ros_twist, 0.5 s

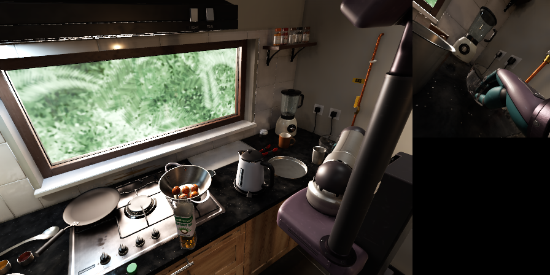R 388 -683 39, 55 -22 -81, 74 -31 59, 0, tips 17 41 124, 22 57 126, 4 50 125, -12 48 119, -27 52 108. Base. Camera -193 620 790, 78 -43 -46, -51 -86 -5

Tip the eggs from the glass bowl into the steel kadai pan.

twist: {linear: {x: -0.001, y: 0.008, z: -0.006}, angular: {x: 0.02, y: 0.07, z: 0.00}}
gripper: {position: 0.000}
thumb: {thumb_x: 0.000, thumb_y: 0.000, thumb_z: 0.000}
index: {index_x: 0.000, index_y: 0.000, index_z: 0.000}
middle: {middle_x: 0.000, middle_y: 0.004, middle_z: 0.002}
ring: {ring_x: 0.000, ring_y: -0.003, ring_z: -0.003}
little: {little_x: 0.000, little_y: 0.000, little_z: 0.000}
cmd_vel: {linear: {x: 0.000, y: 0.000}, angular: {z: 0.000}}
